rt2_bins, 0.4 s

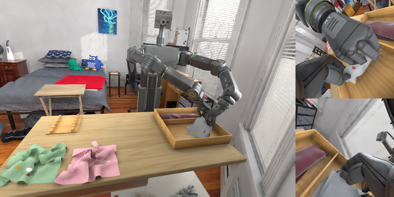R 536 151 87, 0 0 -100, -1 100 0, 0, tips 15 38 102, 19 50 107, 6 46 106, -11 39 102, -24 40 91. L 626 152 89, 13 0 -99, 0 100 0, 0, tips 17 -36 103, 18 -49 106, 7 -46 106, -10 -40 102, -23 -41 92. Base. Camera 1227 -407 499, -89 26 -37, 25 96 8

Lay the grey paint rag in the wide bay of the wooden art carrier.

0 127 139 118 128 128 128 255 128 128 128 128 128 128 128 128 128 128 128 128 128 128 128 128 139 117 127 131 128 255 128 128 128 128 128 128 128 128 128 128 128 128 128 128 128 128 128 128
